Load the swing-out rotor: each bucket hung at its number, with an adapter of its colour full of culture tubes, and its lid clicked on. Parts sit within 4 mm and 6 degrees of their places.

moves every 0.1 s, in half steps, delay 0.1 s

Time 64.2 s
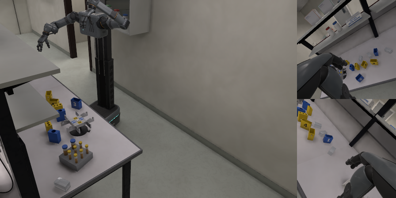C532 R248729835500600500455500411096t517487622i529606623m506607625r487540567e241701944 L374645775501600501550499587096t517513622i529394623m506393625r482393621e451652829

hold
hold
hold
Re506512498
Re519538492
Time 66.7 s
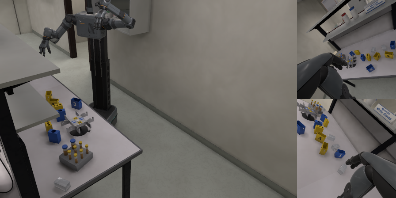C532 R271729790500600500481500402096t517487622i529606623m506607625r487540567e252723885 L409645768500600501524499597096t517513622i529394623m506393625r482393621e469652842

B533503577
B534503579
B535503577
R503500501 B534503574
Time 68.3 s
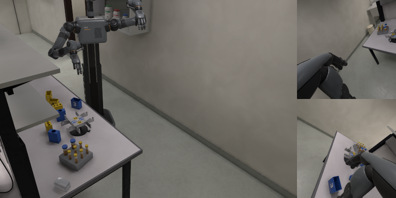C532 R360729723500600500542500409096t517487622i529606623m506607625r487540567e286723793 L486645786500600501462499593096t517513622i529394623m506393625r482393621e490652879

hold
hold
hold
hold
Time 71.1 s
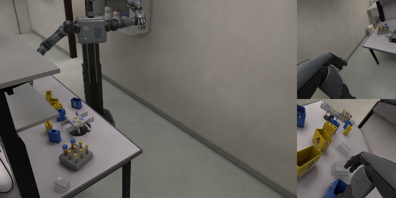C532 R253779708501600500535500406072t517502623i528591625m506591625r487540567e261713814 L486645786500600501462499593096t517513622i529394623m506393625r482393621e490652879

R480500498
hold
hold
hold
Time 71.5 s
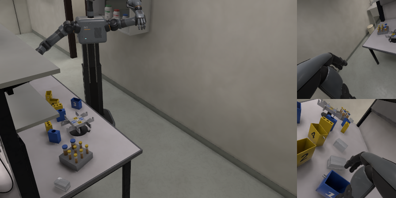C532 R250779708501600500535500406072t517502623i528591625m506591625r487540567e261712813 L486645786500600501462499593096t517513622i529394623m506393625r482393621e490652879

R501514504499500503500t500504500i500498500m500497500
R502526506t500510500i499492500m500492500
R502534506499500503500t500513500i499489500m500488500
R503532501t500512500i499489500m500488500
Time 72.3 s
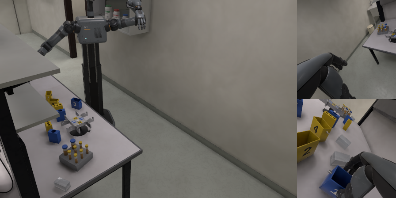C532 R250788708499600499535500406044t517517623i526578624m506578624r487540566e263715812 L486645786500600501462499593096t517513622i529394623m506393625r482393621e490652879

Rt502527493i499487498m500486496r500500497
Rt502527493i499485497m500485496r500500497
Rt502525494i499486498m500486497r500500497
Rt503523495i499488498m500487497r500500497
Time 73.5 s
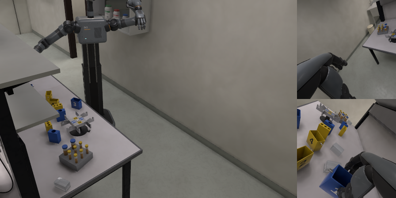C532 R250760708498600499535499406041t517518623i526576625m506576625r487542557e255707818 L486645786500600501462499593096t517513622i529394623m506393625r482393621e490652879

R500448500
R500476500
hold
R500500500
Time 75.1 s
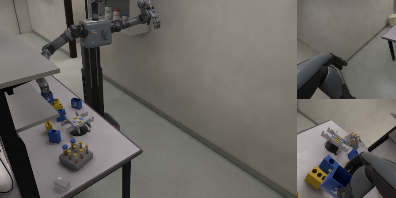C532 R333756650499600499566499425041t517518623i526576625m506576625r487542557e294705760 L526645806499600501432499573096t517513622i529394623m506393625r482393621e497652894

L506502505 B552504576
R505496503 B551504575
B549504571
B547503568
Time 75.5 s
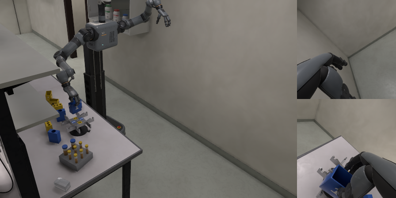C532 R389756632499600499580500440041t517518623i526576625m506576625r487542557e333705727 L546646824499600501418499558096t517513622i529394623m506393625r482393621e498652906

Rt500513498r500501500 B543503561
R495496504 L495498504 B538502554
B531502546
R494496502 L494498502 B525501536
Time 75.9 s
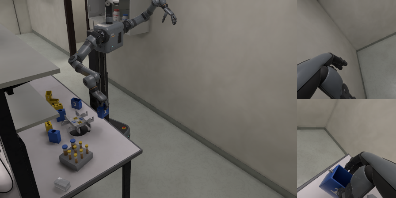C532 R442756625499600499590500456041t517518623i526576624m506576625r486543557e366705709 L560646844499600501409499541096t517513622i529394623m506393625r482393621e498652914

R492494502 B518501526
L492496502 B510501515
R490496501 L492496500 B504501505
B504501494
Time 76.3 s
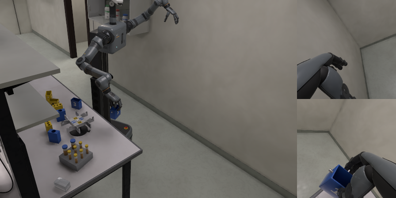C532 R452755625500600498591500459041t517518623i526576624m506576625r486543557e376705705 L563645847499600500408499538096t517513622i529394623m506393625r482393621e499652916

B509501482
B516500469
R505502496 L510504493 B523500455
B528499443
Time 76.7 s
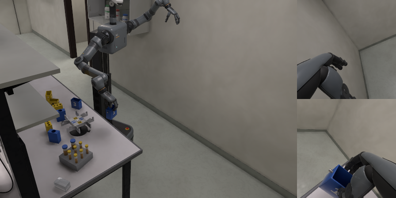C532 R442755621500600498588499452041t517518623i526576624m506576625r486543557e374705706 L569645834500600500411500545096t517513622i529394623m506393625r482393621e512652907

R505504494 L510504491 B532499433
R497502497 B535498425
B537497420
R492498502500502500500 B539497416
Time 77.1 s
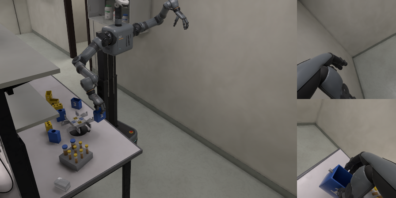C532 R411755611499600499574500433041t517518623i526576624m506576625r486543557e365705709 L584645788499600501423499564096t517513622i529394623m506393625r482393621e541652878

R496498501 B539496417
L501500497 B539496420
B538496424
B535497431
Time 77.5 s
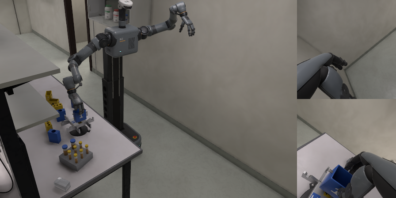C532 R381755609499600499558500419041t517518623i526576624m506576625r486543557e356705716 L588645746499600501438499579096t517513622i529394623m506393625r482393621e567652837

L497498503 B532497438
L494496508 B527497448
R499496504 B522498459
L499498509 B516498471
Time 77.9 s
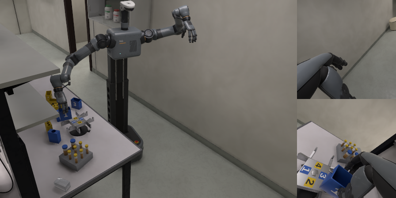C532 R357756611499600499544500410041t517518623i526576624m506576625r486543557e350705722 L584645712500600501453499588096t517513622i529394623m506393625r482393621e579652806

R503494503 B510499483
R505494503500498500500 L505500511
hold
hold
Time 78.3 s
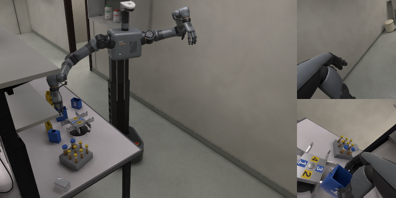C532 R354755612499600499542500409041t517518623i526576624m506576625r486543557e350705722 L584645707500600501455499589096t517513622i529394623m506393625r482393621e581652800

hold
hold
hold
hold
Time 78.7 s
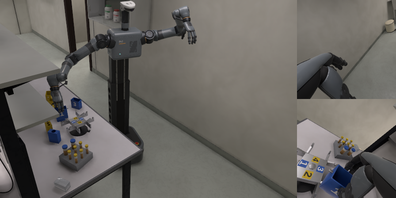C532 R354755612499600499542500409041t517518623i526576624m506576625r486543557e350705722 L583645707500600501455499589096t517513622i529394623m506393625r482393621e581652801

hold
hold
hold
R518498509500510500500 B500500500
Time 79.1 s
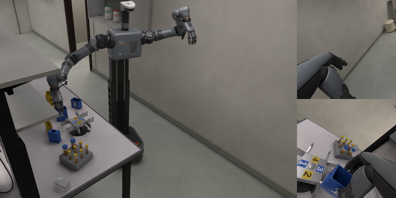C532 R354755612499600499541500409041t516518623i526576624m506576625r486543557e350705722 L583645707500600501455499589096t517513622i529394623m506393625r482393621e581652801

R539500517500522500500
R564502530500540500500
R581498538500558500500
R586496540500570500500t502512498i500495499m500493497e537560537
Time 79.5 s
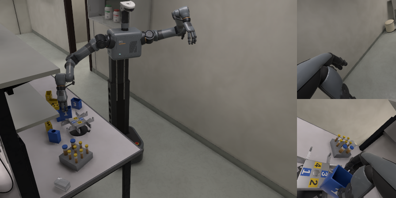C532 R369756619499600500507500400041t516518623i526576624m506576625r486543557e351711731 L583645707500600501455499589096t517513622i529394623m506393625r482393621e581652800

R583496537500576500500
R582498533498576501500
R581500531498576501500t501515497i500494499m500493498
R582504533500572500500t501517497i500493499m500492498
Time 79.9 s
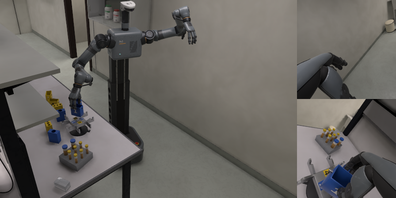C532 R385755626499600499458498409041t517518623i526576624m506576624r486543557e364725732 L583645707500600501455499589096t517513622i529394623m506393625r482393621e581652801

R582506535500564500500
R566506530501546502500i500492499m500491498
R544508522503526501500
R520508511502512499500
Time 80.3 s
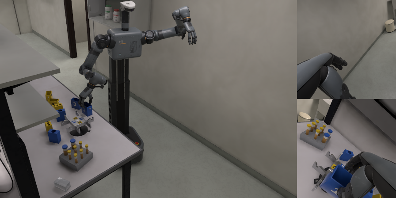C532 R399757632498600498429498430041t517518623i526576624m506576624r486543557e376732728 L584645707500600501455499589096t517513622i529394623m506393625r482393621e581652801

R505504503
hold
hold
hold
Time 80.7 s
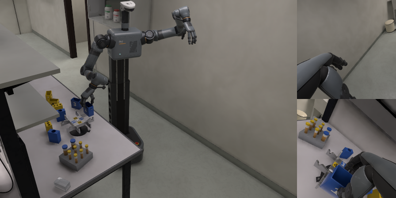C532 R400758632499600499427498431041t517518623i526576624m506576624r486543557e377733728 L583645707500600501455499589096t517513622i529394623m506393625r482393621e581652801

Rt501516497i500493499m500492498
R498500501502500499500
R492504500504500499500
R492514500
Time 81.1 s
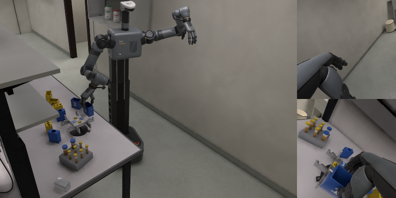C532 R399758632499600500427500431041t517518623i526576624m506576624r486543557e377733728 L584645707500600501455499589096t517513622i529394623m506393625r482393621e581652801

R496528501
R498538501e495500510
R501546502
R501550502
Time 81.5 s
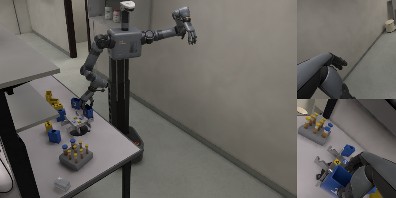C532 R398766632499600501427500431041t517518623i526576624m506576624r486543557e377733730 L583645707500600501455499589096t517513622i529394623m506393625r482393621e581652801

R501552502
R500550500
R500550500
R498542501
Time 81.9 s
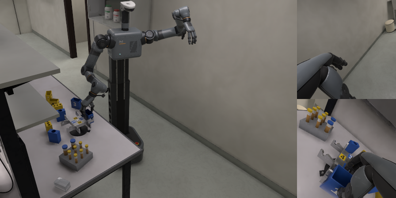C532 R398780632499600501428500431041t517518623i526576624m506576624r486543557e378734732 L583645707500600501455499589096t517513622i529394623m506393625r482393621e581652801

R499526503
R501510502
hold
hold
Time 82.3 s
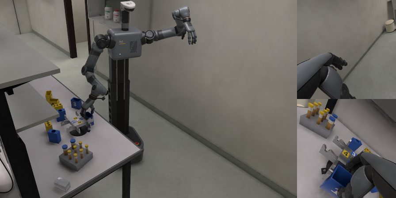C532 R398782632499600500428500431041t517518623i526576624m506576624r486543557e379734732 L583645707500600501455499589096t517513622i529394623m506393625r482393621e581652801

hold
R500504500t500508499i500497500m500496499
Rt500501500i500500501m500499500
Rt500499500i500501500m500501500
R500498500t500499500i500501500m500502500
R500482500t500498500i500502499m500502500
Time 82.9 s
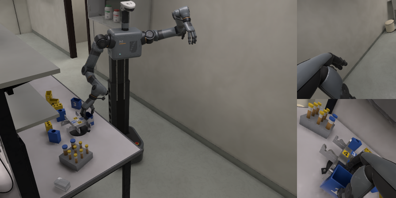C532 R398782633499600500428500431045t517516624i526578625m506578624r486543557e379734732 L584645707500600501455499589096t517513622i529394623m506393625r482393621e581652801

R496462501t500497500i500503500m500503500e489494497
R484442509t500491500i501508500m500508500r500498504e480490502
R464432519500504500500t500487500i501513500m500512500r500498506e475488514
R434448537500508500500i501509500r500498507e466486540
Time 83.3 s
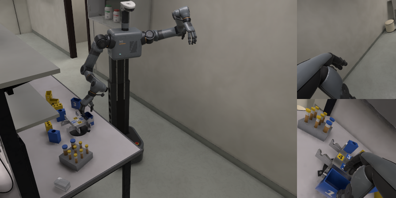C532 R393769635500600500426500433066t517506624i527589625m506588624r487541561e375733734 L584645707499600501455499589096t517513622i529394623m506393625r482393621e581652801

R406472554500508500500r500499505e459482563
R393488560500510500500r500499504e459478578
R390494563500512500500e468474579
R390498565500514500500e474472579
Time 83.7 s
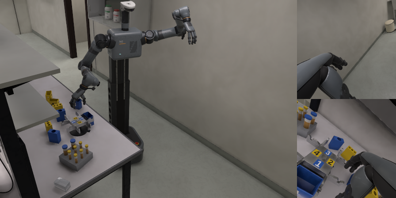C532 R372766647500600500422500438072t517502624i528590625m506591624r487540566e367728750 L583645707500600501455499589096t517513622i529394623m506393625r482393621e581652801

R393500567500514500500e480470577
R395500568501514502500e485470574
R398500569501514502500e492470569
R397500572500516500500e498470568
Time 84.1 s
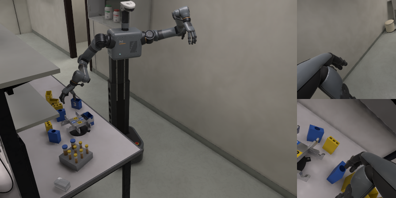C532 R346766664500600500415500448072t517502624i528590625m506591624r487540566e363721766 L584645707499600501455499589096t517513622i529394623m506393625r482393621e581652801

R398500576500516500500e501468565
R400500577501516502500e502468560
R403500578501516502500e505468555
R406500581500516500500
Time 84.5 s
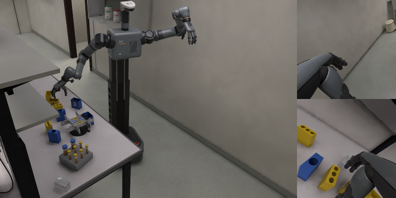C532 R327766679500600500410500457072t517502624i528590625m506591624r487540566e364714780 L583645707500600501455499589096t517513622i529394623m506393625r482393621e581652801

R409498585500514500500e534498542
R410500589501514502500e552520532
R415502589501514502500e536506529
R415504589500512500500
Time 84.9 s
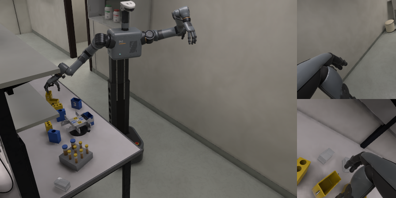C532 R305766701500600500405500468072t517502624i528590625m506591624r487540566e371714788 L584645707500600501455499589096t517513622i529394623m506393625r482393621e581652801

R415508589500510500500
R424526578501510502500
R440544563501508502500
R467548535
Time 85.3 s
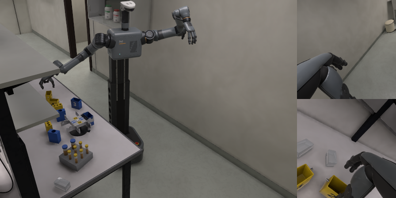C532 R289773717500600500403500474072t517502624i528590625m506591624r487540566e372711791 L583645708500600501455499589096t517513622i529394623m506393625r482393621e581652801

R487540512500504500500
R498522501
R502506499
hold
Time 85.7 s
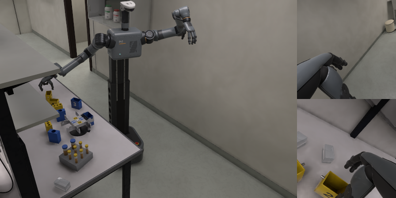C532 R289777717500600500403500475072t517502624i528590625m506591624r487540566e372713790 L583645707500600501455499589096t517513622i529394623m506393625r482393621e581652801

hold
R503516497499498503500t500503500i500497500m500497500
R508532493t500509500i499491500m500491500
R507542496t500512500i499488500m500488500
